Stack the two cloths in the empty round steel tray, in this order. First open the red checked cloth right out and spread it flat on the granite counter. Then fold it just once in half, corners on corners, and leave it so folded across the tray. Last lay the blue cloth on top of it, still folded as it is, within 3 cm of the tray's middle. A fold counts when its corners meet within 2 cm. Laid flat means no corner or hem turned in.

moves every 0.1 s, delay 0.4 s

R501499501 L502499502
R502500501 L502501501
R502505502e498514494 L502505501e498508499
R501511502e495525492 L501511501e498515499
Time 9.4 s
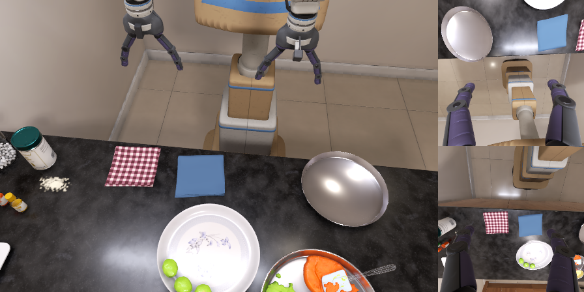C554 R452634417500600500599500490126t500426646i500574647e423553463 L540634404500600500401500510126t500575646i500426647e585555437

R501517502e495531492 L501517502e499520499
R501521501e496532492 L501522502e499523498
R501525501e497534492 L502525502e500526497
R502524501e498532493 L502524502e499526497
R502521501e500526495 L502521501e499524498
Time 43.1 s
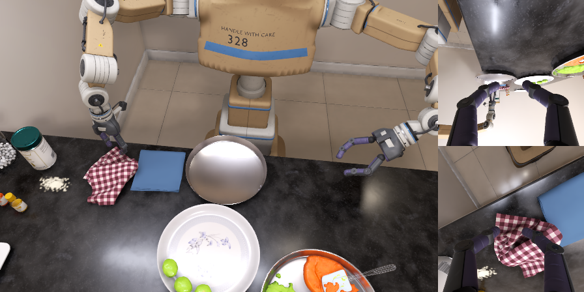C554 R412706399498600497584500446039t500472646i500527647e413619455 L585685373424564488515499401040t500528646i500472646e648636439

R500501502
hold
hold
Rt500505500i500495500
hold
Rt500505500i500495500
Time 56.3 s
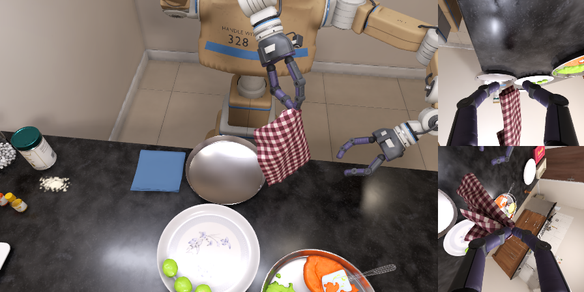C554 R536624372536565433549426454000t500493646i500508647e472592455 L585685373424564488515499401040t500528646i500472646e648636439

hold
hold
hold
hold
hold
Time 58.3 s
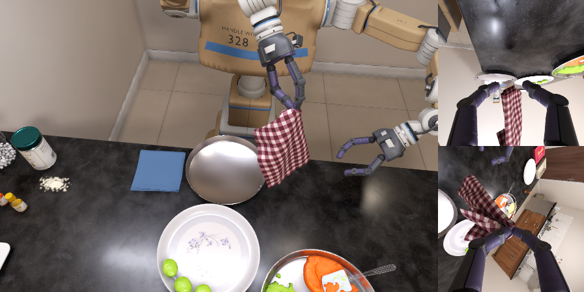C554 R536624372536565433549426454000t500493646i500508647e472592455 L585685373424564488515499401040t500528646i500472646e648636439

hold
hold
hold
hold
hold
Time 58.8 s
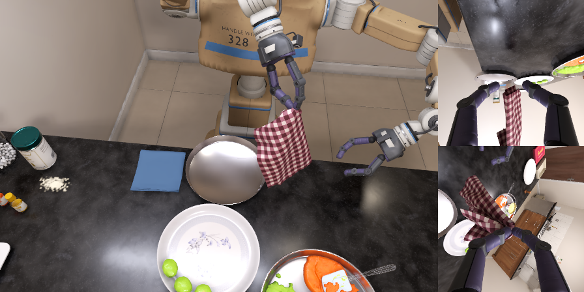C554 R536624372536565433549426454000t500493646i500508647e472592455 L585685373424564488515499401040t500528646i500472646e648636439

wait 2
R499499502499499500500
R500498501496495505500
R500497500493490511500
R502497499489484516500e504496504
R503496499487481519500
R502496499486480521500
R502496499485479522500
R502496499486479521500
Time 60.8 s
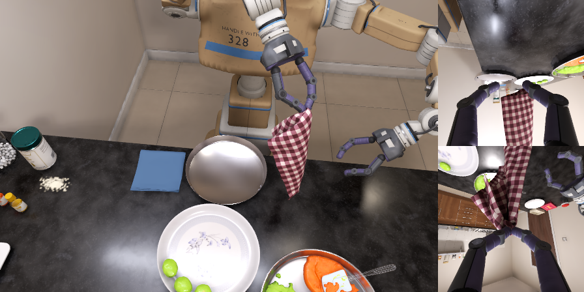C554 R541621368541560431586500551000t500493646i500508647e475588460 L585686373424564488515499401040t500528646i500472646e648635439

R501498500485480521500
R502498500484480522500e503505496
R503498500484481522500i500462474
R503497499484482522500e505505495
R504496499483482522500
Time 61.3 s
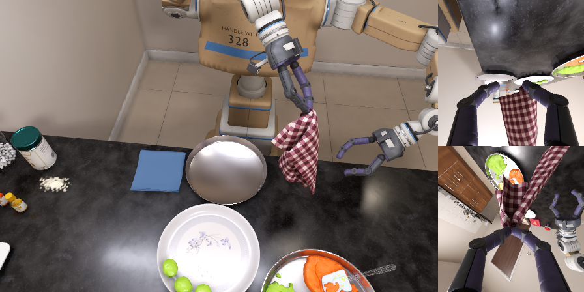C554 R542621367544558431553545572000t500493646i500508647e474587460 L585685373424564488515499401040t500528646i500472646e648635439

R504497498482481522500e502506494
R504498499482482520500e502506494
R503497499485484517500e502505495
R502497499489488513500
R501498501493493508500e502505495
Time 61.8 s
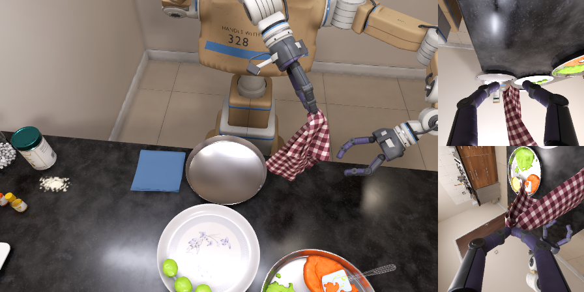C554 R545620366545555429503578562000t500493646i500508647e475588460 L585685373424564488515499401040t500528646i500472646e648635439

hold
hold
hold
hold
hold
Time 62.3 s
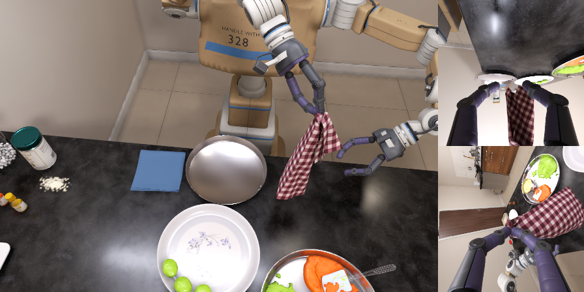C554 R547619364548551428471586542000t500493646i500508647e475589458 L585686373424564488515499401040t500528646i500472646e648636439

hold
hold
hold
hold
hold
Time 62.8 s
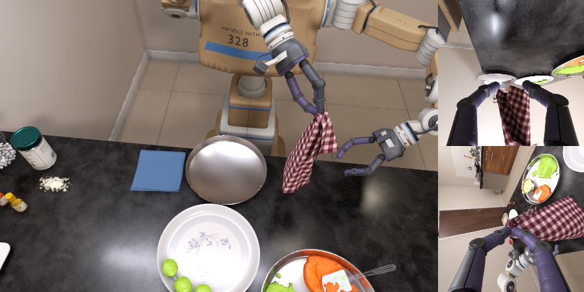C554 R547619364548551428471586542000t500493646i500508647e475590458 L585685373424564488515499401040t500528646i500472646e648636439

hold
hold
hold
hold
hold
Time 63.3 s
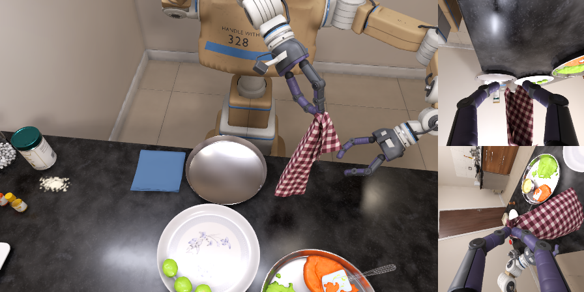C554 R547619364548551428471586542000t500493646i500508647e475590458 L585685373424564488515499401040t500528646i500472646e648636439

hold
hold
hold
hold
hold
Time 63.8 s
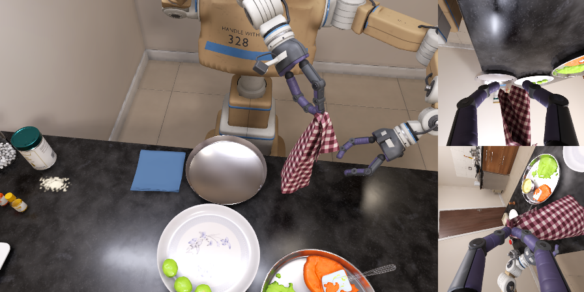C554 R547619364548551428471586542000t500493646i500508647e475590458 L585685373424564488515499401040t500528646i500472646e648636439

hold
hold
hold
hold
hold
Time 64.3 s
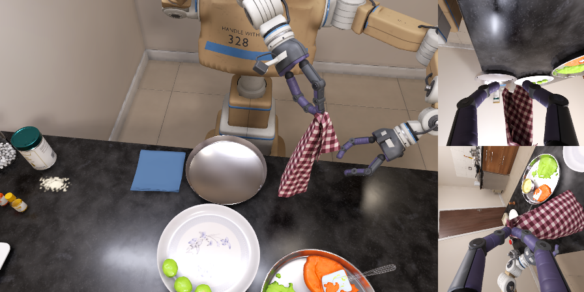C554 R547619364548551428471586542000t500493646i500508647e475590458 L585685373424564488515499401040t500528646i500472646e648636439

hold
hold
hold
hold
hold
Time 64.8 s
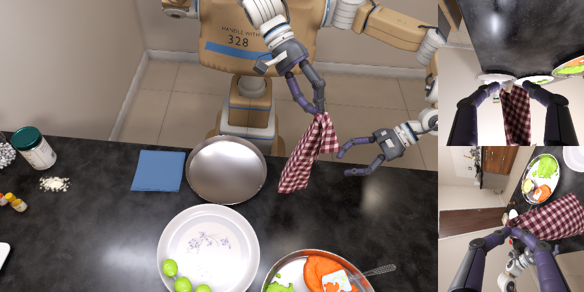C554 R547619364548551428471586542000t500493646i500508647e475590458 L585685373424564488515499401040t500528646i500472646e648636439

hold
hold
hold
hold
hold
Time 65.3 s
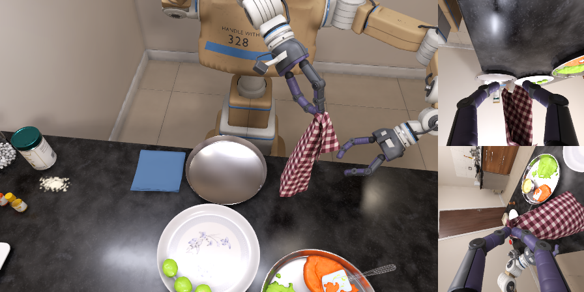C554 R547619364548551428471586542000t500493646i500508647e475590458 L585685373424564488515499401040t500528646i500472646e648636439

hold
hold
hold
hold
hold
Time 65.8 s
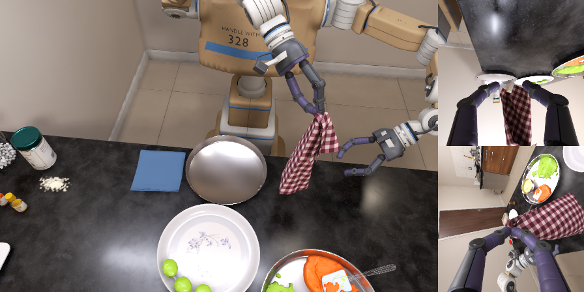C554 R547619364548551428471586542000t500493646i500508647e475590458 L585685373424564488515499401040t500528646i500472646e648636439

hold
L491498506500496501500t500496500i500504500
L481498510499492503500t500494498i500509498
L473497514498488505500t500497500i500503500
L469496516498485506500t500493498i500509498
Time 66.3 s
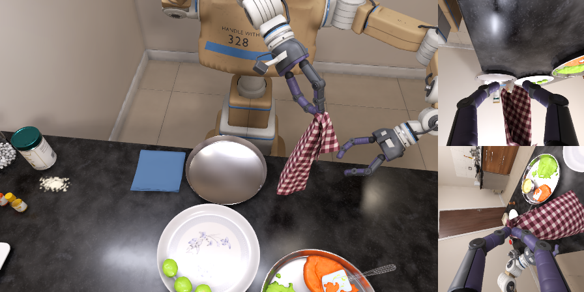C554 R547619364548551428471586542000t500493646i500508647e475590458 L585685373424564488515499401040t500528646i500472646e648636439

L466495517498484507500t500501501i500498501
R498499501 L466495517498485508500
L470495515499487507500
L478496511499490505500
L487497507499494503500
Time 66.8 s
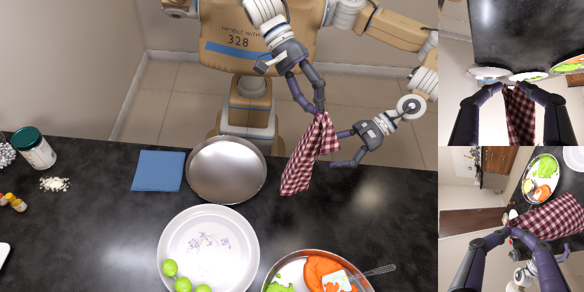C554 R547619365548551428471586542000t500493646i500508647e475590458 L573685378424559472534498406024t500521645i500480645e654642446

L495498504
hold
hold
hold
hold
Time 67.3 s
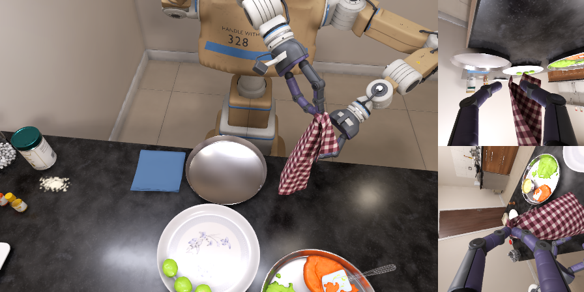C554 R547619364548551428472586542000t500493646i500508647e475590458 L561683383426551457551500414032t500524646i500476646e656646449

hold
hold
hold
hold
hold
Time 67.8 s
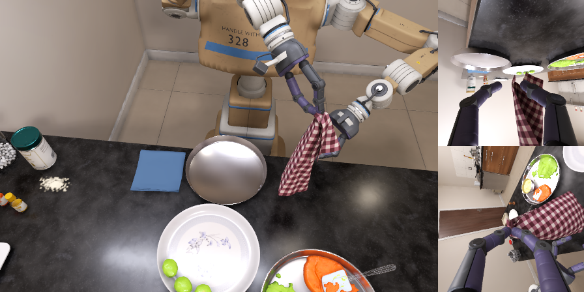C554 R547619364548551428471586542000t500493646i500508647e475590458 L562683383426551457550500414032t500524646i500476646e656647449

hold
hold
hold
hold
hold
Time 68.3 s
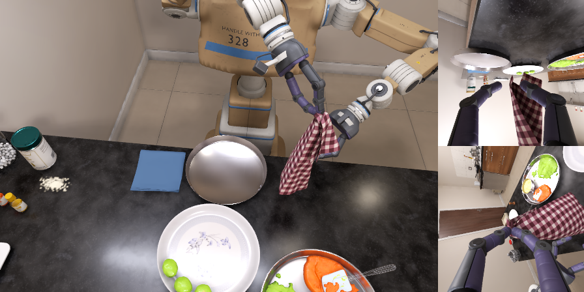C554 R547619364548551428471586542000t500493646i500508647e475590458 L562683383426551457550500414032t500524646i500476646e656647449

hold
hold
hold
hold
hold
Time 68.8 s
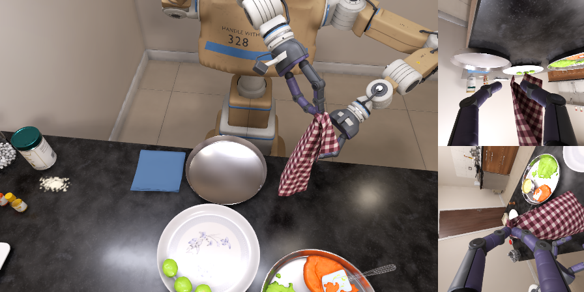C554 R547619364548551428471586542000t500493646i500508647e475590458 L562683383426551457550500414032t500524646i500476646e656647449

hold
hold
hold
L493498498t500499500i500501500
L486497495500499501500t500495498i500507498
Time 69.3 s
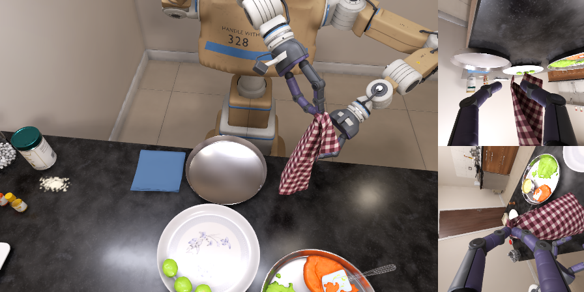C554 R547619364548551428471586542000t500493646i500508647e475590458 L562683383426551457550500414032t500524646i500476646e656647449

L480497492499498501500t500498500i500502500
L478497492499498500500t500495499i500507499
L480497492499498500500t500502501i500498501
L485497494t500501501i500498501
L491497498
L496497500
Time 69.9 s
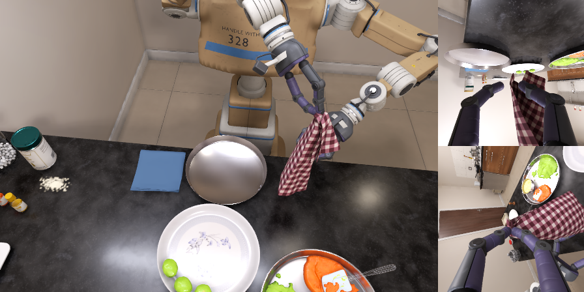C554 R547619364548551428471586542000t500493646i500508647e475590458 L556683380426550456552500414025t500521645i500480646e653647445

hold
hold
hold
hold
hold
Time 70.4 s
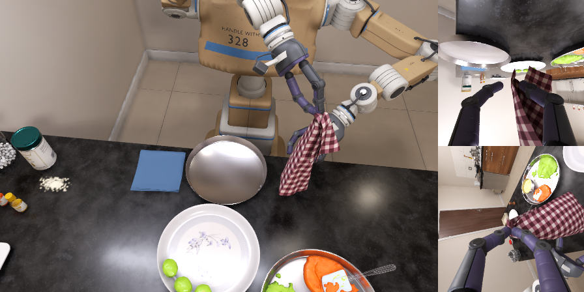C554 R547619364548551428471586542000t500493646i500508647e475590458 L550682378426550454553500415026t500522646i500479647e648648440

Lt500494500i500505500
hold
Lt500494500i500505500
Lt500494500i500505500
Lt500494500i500505500
Lt500494500i500505500
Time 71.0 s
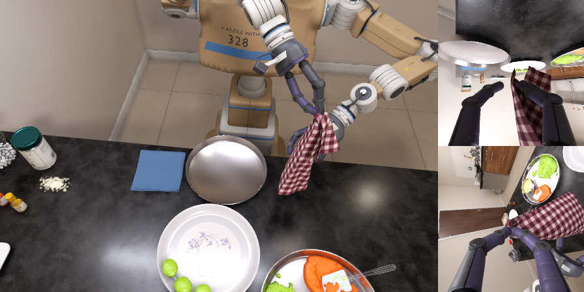C554 R547619364548551428472586542000t500493646i500508647e475590458 L550682378426550454553500415021t500519646i500481647e648648440

Lt500494500i500505500
Lt500494500i500505500
Lt500494500i500505500
Lt500494500i500506500
Li500507499
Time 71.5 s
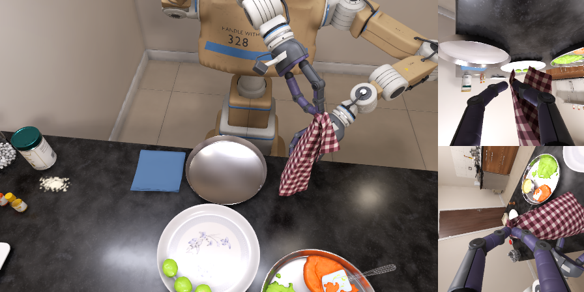C554 R547619364548551428472586542000t500493646i500508647e475590458 L550682378426550454553500415005t500509646i500488647e648648440

Lt500495498i500505498
Lt500484492i500522490
Lt500475485i500535479
Lt500469480i500542471
hold
L500498501i500541472
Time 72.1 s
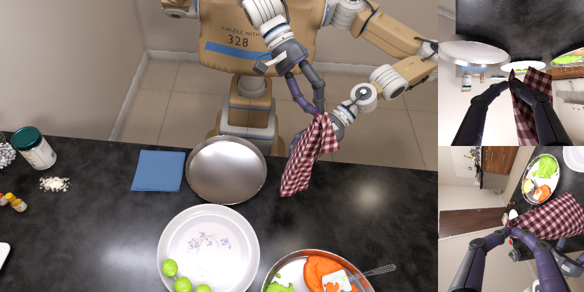C554 R547619364548551428472586542000t500493646i500508647e475590458 L550682378426550454553500415000t500506648i500489649e648648440

R494501502502502500500 L506492501499501497500t500471481
R488504503504505499500 L514483501498502493500
R483507505507507499500 L523476500498504489500
R479509505509509499500 L529471500498505487500
R478510505509510499500 L531469500498505486500e503470504
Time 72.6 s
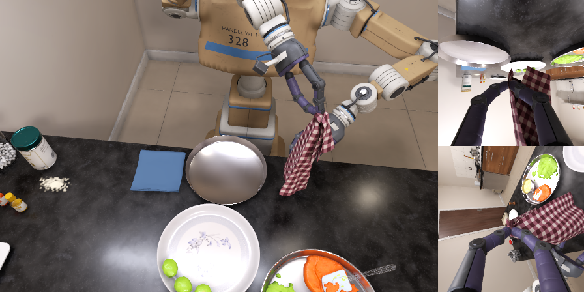C554 R547619364548551428472586542000t500493646i500508647e475590458 L551682378426550454553500415000t500504647i500490648e648648440

R477511504509510499500 L531467500497505485500e500469503
R478511504509510498500 L527464500496505484500e495469500
R481512504508510497500 L521460500494504484500e490467498
R484514504507510495500 L514455498492503483500e484463496
R487514503506510493500 L507452497489502482500e480456499
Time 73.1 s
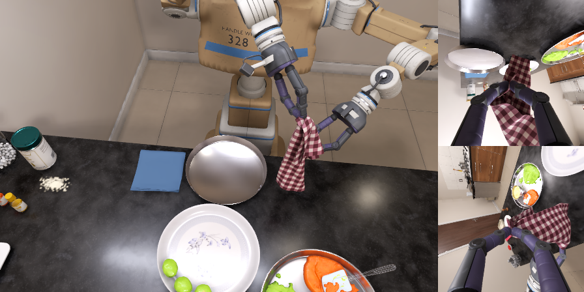C554 R538624365539559429480581556000t500493646i500508647e473589459 L564671377434561457546488412000t500504647i500490648e651636442

R489513502506509492500 L503451495487501482500e477450504
R491512503505509492500 L502450492486501482500e475448510
R492512503504509493500 L501450491485501482500e473449515
R493513503504508493500 L501451492484500482500e473454518
R494510502504507493500 L501458493486500485500e476466514
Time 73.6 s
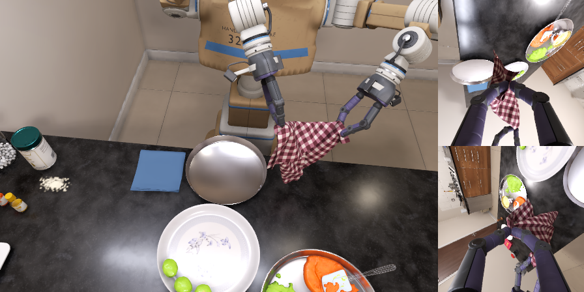C554 R529632366532566432497572569000t500493646i500508647e469589457 L575650376451573452533465412000t500503647i500490648e646618443

R494508502504506494500 L501466494489500488500
L500481497494500493500
L499492500
R500499502
R499499502
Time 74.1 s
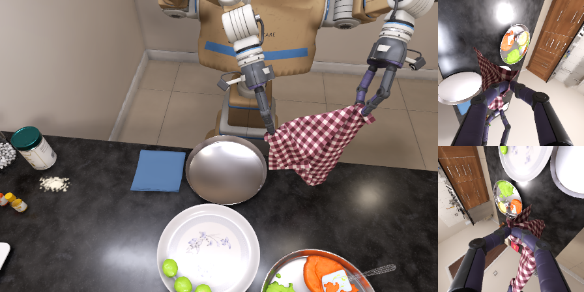C554 R525639367531568433517565574000t500493646i500508647e465591455 L577625371472570434516436425000t500503647i500490648e633593451

hold
hold
R499499501500501500500
hold
R499498502
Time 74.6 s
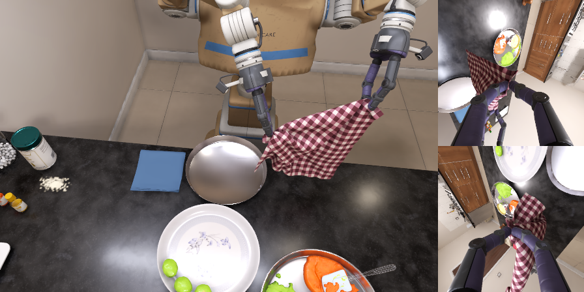C554 R525640367530568434521563575000t500493646i500508647e464591454 L577620369476568431512431428000t500503647i500490648e631590452

hold
hold
hold
Rt500522487i500467479
Rt500505495i500488492
